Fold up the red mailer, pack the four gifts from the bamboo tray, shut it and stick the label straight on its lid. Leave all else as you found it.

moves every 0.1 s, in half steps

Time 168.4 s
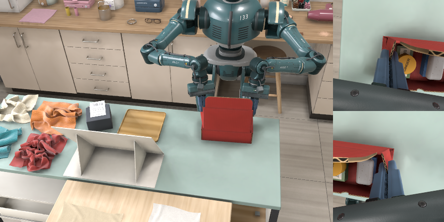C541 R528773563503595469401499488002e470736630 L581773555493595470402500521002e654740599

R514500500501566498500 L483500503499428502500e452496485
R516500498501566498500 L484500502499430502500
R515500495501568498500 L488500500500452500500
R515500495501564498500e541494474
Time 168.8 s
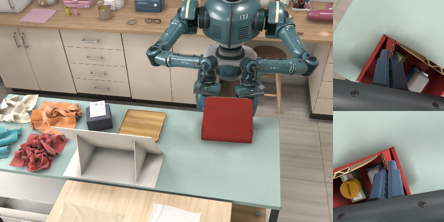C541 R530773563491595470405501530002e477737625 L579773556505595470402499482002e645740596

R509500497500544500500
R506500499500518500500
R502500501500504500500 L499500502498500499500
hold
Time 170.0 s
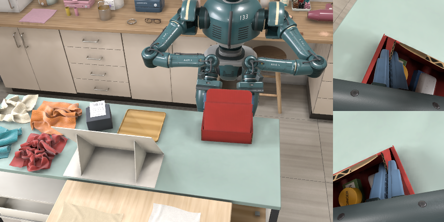C541 R532779572483570430406510533002e470743632 L581778565495570429401490496002e658747602

R502534533454490515500 L508532532450512500500e526528522
R503536528454490515500 L507534526450510500500
R501538524454492515500e501540517 L505536522450508500500
R500542522453494517500e508540513 L504538519450506500500
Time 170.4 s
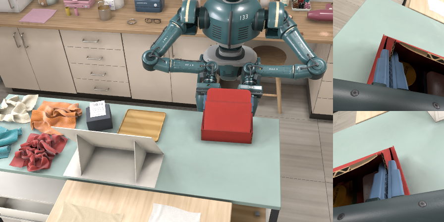C541 R532785578482543412403510524002e468751636 L582785570490543410401490506002e662754607

R501544517451494516500e517544511 L505540515448506502500
R502542516454494515500e521544509 L504538512451504501500
R502526508472498510500 L502524508469502499500
R501510503
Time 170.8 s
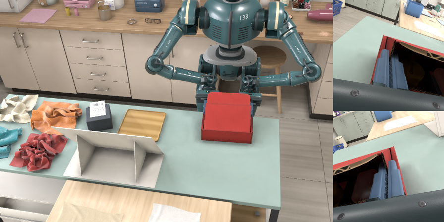C541 R532792581483512402402506518002e472759638 L583793573487512402401493512002e660763611

L499498502
hold
hold
L498498499500502500500
hold
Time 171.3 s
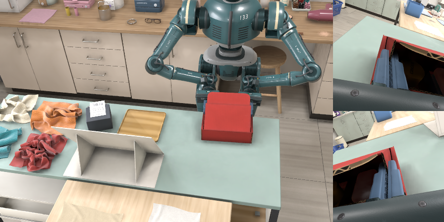C541 R532792581483512402402507518002e472759638 L583792573487512402401494512002e660763611

hold
hold
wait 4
R500502500500500500522 L498498499500500500522
hold
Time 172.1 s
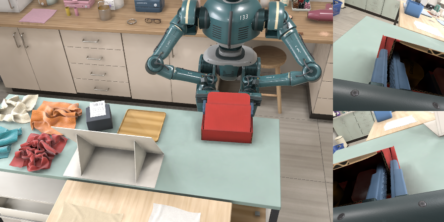C541 R533793581483512402402507518013e472759638 L583792573487512402401494512011e660763611

hold
hold
hold
hold
R501498503502498501516 L502498504500500500516
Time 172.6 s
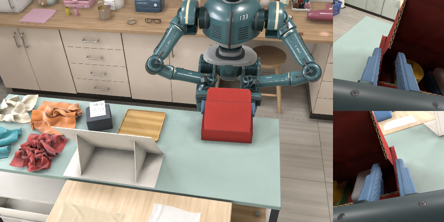C541 R533793581483512402402507518024e472759638 L583792573487512402401494512024e660763611

R501492527507496500500 L510494525507502497500
R499486549516494501500 L518488545514506493500
R486480546530488505500 L527480539528512487500e548458503
R474476528543484507500 L533476519538516479500e560432499
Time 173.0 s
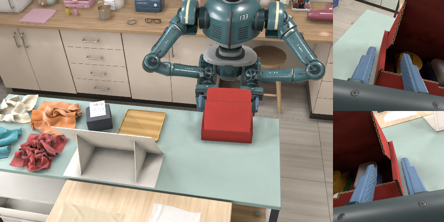C541 R532790588487523404401503514040e466756641 L586790580483523404401497516040e666759613

R469474518551480507500 L534474506539508473500e547432495
R470476516551480507500 L534474506537502469500e525448495
R474478514542482506500 L529478503544508474500e537454510
R480484513536486504500 L525486502555518481500e553458528
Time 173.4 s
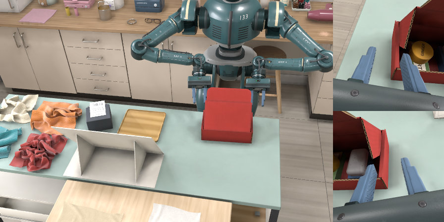C541 R525785592498554416400495499040e454739647 L593785581485554417403510523040e675747613

R482484512531488504500 L522486503559522486500e553450528
R487490508522490503500 L516488505544518491500
R493496503 L505494503522508495500
hold
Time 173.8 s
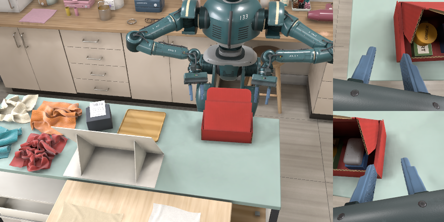C541 R523783593502567425401493492040e450731651 L596782582481577439407507537040e682739617

R500500500 L500502500
R500500500500500500460 L502500501500500500490
R489502483511484502500 L493488503498516492500
R475502457525456509500e476444537 L482468505497542479500e496492495
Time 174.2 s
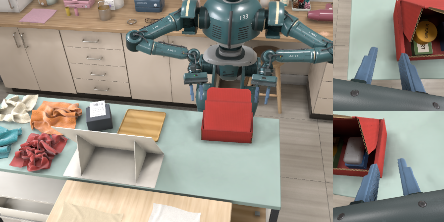C541 R523783593503567426401493490031e449730652 L596782582481577440408507538035e682738617

R464498443531440511500e482420531 L474456507494558472500e496462488
R467494445531442508500 L476458508492558476500
R470494447527448506500 L480460506490554479500
R474496449527448506500 L480462506489552481500
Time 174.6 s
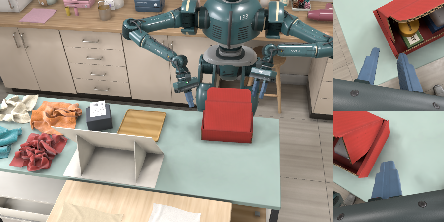C541 R515782580524583450415493448000e447716655 L591772584471579446436526572030e682731615

R477498447526448508500 L478462505485552483500
R484500444525446509500 L477462506482554483500
R501506441525442509500 L476458508478558483500
R533512431522440507500 L465452510472566481500
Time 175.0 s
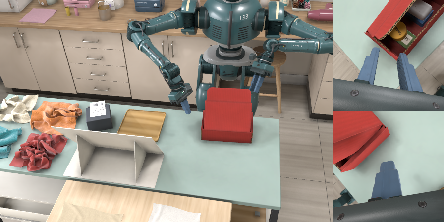C541 R512782570531591473437499422000e455716643 L587765585462577449467541585030e683727615

R565518423518442505500 L446450513464566481500
R581524424512448503500 L422458516464550486500e447480453
R589528434509456504500 L404470518469532492500e414484434
R595530447507468504500 L394484519481516497500e389492429
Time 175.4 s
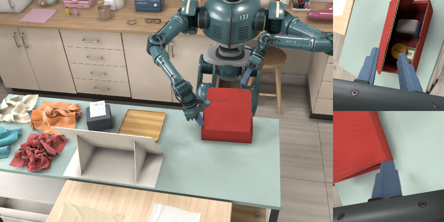C541 R528787553534594501476510403000e482723622 L571755588450569448510564576030e672723607

R603532460505480503500 L402494517e391496440
R609536473503492502500 L440500511
R602534483502498501500 L478500505
R563520491
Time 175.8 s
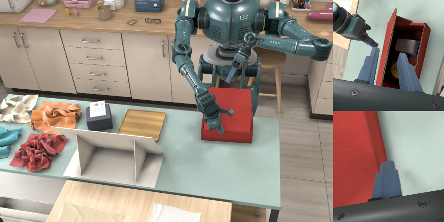C541 R550793548533594508485513402000e510731615 L557755590449568447512566574030e657722598

hold
R497502498498502499500
hold
hold
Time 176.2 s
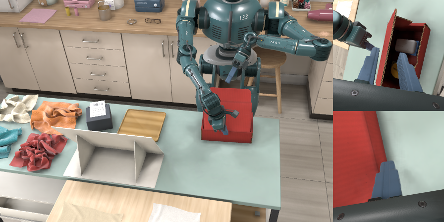C541 R553794548533594507484513402000e512732615 L557755591449568447511566574030e657722598

hold
hold
hold
L503498499
hold
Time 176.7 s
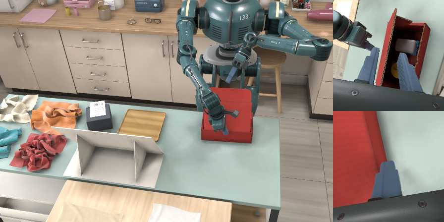C541 R553794548533594507484513402000e512732615 L557755590449568447511566574030e657722598

hold
R501502498 L499504497500500500494
R506512499 L497518486497500501500
R512522500 L495534471493500500500
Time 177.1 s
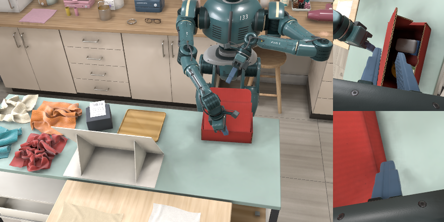C541 R553795547533594507484513402000e513732615 L557756589449567446511567573024e658723599

R513528502497500501500 L495540463
R512528500 L494538465497500501476
R506528502497502501500 L497524479
R505526503
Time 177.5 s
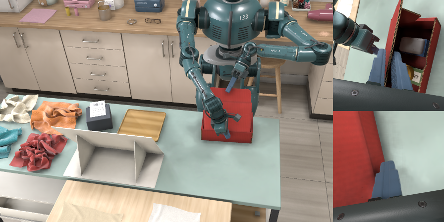C541 R556801548533594506484511402000e515736615 L557763583449566445511569572006e658728599

R502516501498500499500
hold
hold
R500500500
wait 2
L499498502
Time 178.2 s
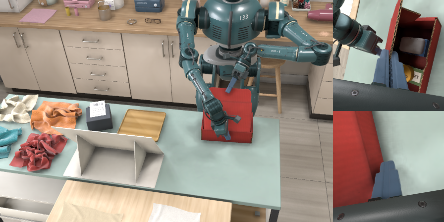C541 R556803548533594505484511402000e514737615 L557763583449566445511569572002e658728599

L499496502
hold
L499498502
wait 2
R500496507502500501500 L500502500481500504500
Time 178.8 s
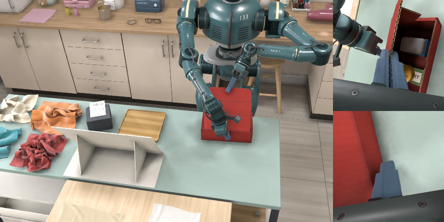C541 R556803548533594505484511402000e514737615 L556763583449566445511569572002e658728599

R501494510506498502500 L500506500460500507500
R500494507 L500506500451500509500
R502498504 L500504500451500509500
R499500502 L499506502454502508500
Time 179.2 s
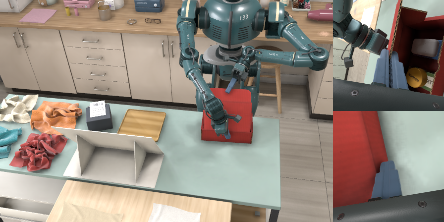C541 R556802549532594508485513402000e515736615 L556764583447544428508588548002e657736599

L499510502456500509500e491542506
L499512502456500509500
L499512502457500507500
L499512502458500509500
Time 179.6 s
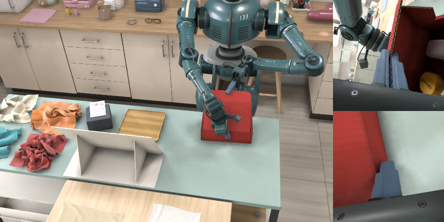C541 R556803549532594507485513402000e514736615 L556767584445517418503598519002e655745601

L501514503461500508500
R502500501 L500522500476502503500
R502502501 L499530497494500501500
R503504502 L499538494506500499500e496508502
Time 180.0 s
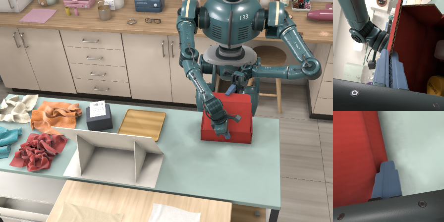C541 R556803549532594507484513402000e515736615 L557770584444499417499600500002e654752603

R503506502 L498546489512500496520
R505508503 L498550484520500494500
R505510503498498499500 L498550484526500493526
R504512501492498502500 L500540493528500494500
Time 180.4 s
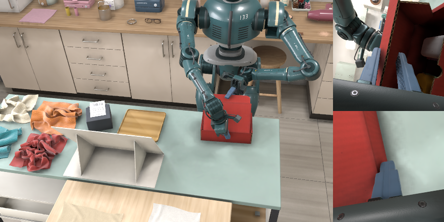C541 R556803549532594506484512402000e514736615 L556778584444507417501600508033e654753604

R506514502489500502500 L499540497528500494505
R506514502490500501500e468492501 L501536498530500494500
R504508501493500500500 L501528498529500493500
L501516498519500496500
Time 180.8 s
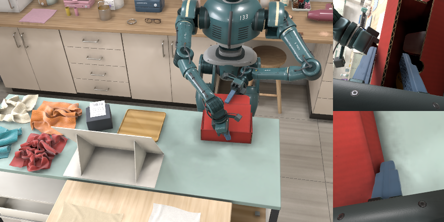C541 R556804549531595500485505401000e508735615 L556784584445523420504597525038e655752604

hold
hold
hold
R492492495506502499500 L501472506497500501490e497486493
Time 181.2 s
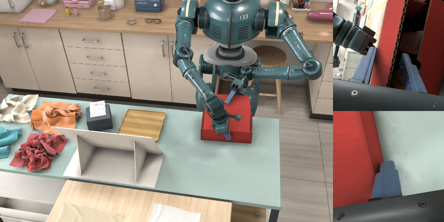C541 R557805549531595499485504401000e508735615 L556785584445527421504595530038e656752604

R487486491512504496500 L502444511496500499486e499474490
R492488495512502496500 L502432508506500499500e503462488
L501436498519500496500e505444484
R500500500500500500500 L499438487530500494500
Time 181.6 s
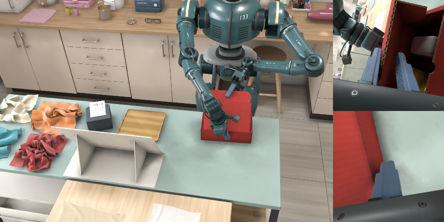C541 R555803548533594505483511402000e514736615 L557775585445529422505595532024e656744601

L497444483533500493500
L498464489524500497500
hold
hold
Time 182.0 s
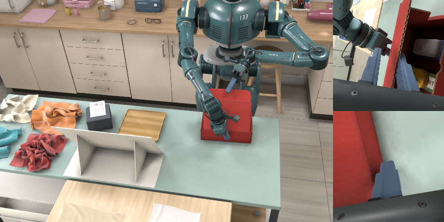C541 R555803548533594504483511402000e513736615 L556765583446545429508587550024e658734599

hold
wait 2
L500502500
hold
L500502500
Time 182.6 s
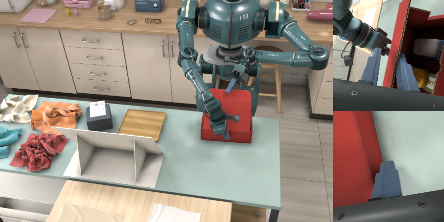C541 R555802548533594504483510402000e513736615 L556765583446545429508587549024e658735599

hold
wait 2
L500500500500500500476
hold
hold
